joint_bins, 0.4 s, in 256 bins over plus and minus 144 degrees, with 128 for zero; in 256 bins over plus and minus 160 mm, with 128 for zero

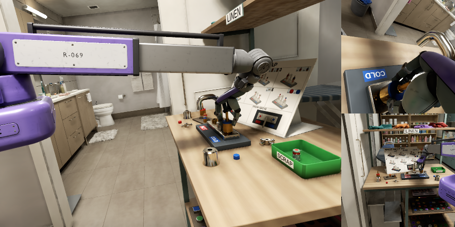R joints 18 81 249 30 -104 -127, 687 -119 81, 1 0 -100, -34 94 0, 27, tips 13 25 122, 23 67 123, 6 68 123, -8 29 64, -17 31 57. Torso joints 692. Base. Camera 180 -667 304, 45 87 -22, 87 -48 -13

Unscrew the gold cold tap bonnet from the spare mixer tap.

125 128 145 120 121 111 83 126 115 132 128 133 129 128 136 130 129 128 130 127 128 128 128 128 128 128
